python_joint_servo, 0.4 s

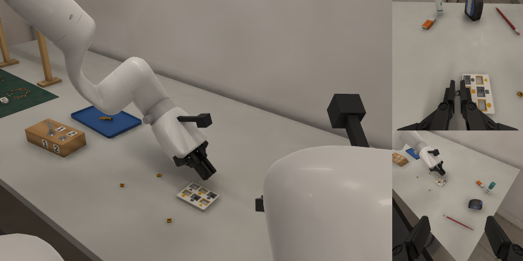R joints -15 -61 -14 160 41 64 -82, 353 -327 274, 57 57 -59, 70 -72 -1, 89. L joints 34 21 -11 120 84 45 -126, 537 7 57, 10 -76 -64, -99 -12 -1, 8. Camera 9 -445 556, 64 58 -50, 68 -73 2
right.servo_j([-0.267, -1.073, -0.250, 2.794, 0.722, 1.123, -1.428])
right.gripper.move(0.089)
left.servo_j([0.586, 0.366, -0.198, 2.090, 1.464, 0.792, -2.202])
left.gripper.move(0.008)

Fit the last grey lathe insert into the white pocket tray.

right.servo_j([-0.268, -1.074, -0.249, 2.795, 0.721, 1.122, -1.427])
left.servo_j([0.573, 0.330, -0.198, 2.173, 1.472, 0.802, -2.268])
left.gripper.move(0.006)
